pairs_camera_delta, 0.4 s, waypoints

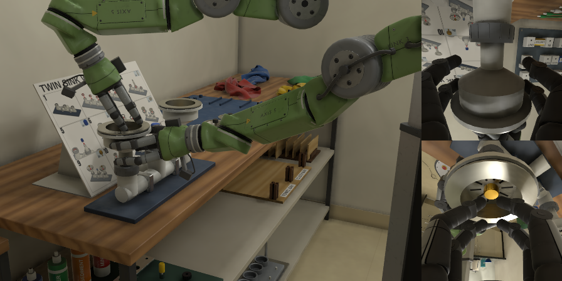R -179 -43 1079, 45 81 38, -25 -30 92, 13, tips 18 -15 146, 18 14 146, -18 15 146, -18 -14 147. L -184 13 1092, -94 11 33, -29 29 -91, 82, tips 18 49 147, 18 -49 147, -18 -51 146, -18 51 146. Base. Camera 492, 0 -95 -31

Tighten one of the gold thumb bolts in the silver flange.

R: position x=+0 y=+7 z=+2 rotation rx=+0.0 ry=+0.1 rz=+0.1 grip=+1 thumb thumb_x=+0 thumb_y=+0 thumb_z=+1 index index_x=+0 index_y=+0 index_z=+0 middle middle_x=+0 middle_y=+0 middle_z=+0 ring ring_x=+0 ring_y=+0 ring_z=+0 | L: position x=+0 y=+0 z=+0 grip=+1 thumb thumb_x=+0 thumb_y=+0 thumb_z=+0 index index_x=+0 index_y=+0 index_z=+0 middle middle_x=+0 middle_y=+42 middle_z=-7 ring ring_x=+0 ring_y=-42 ring_z=-7 | base forward=+0 left=+0 turn_left=+0.0
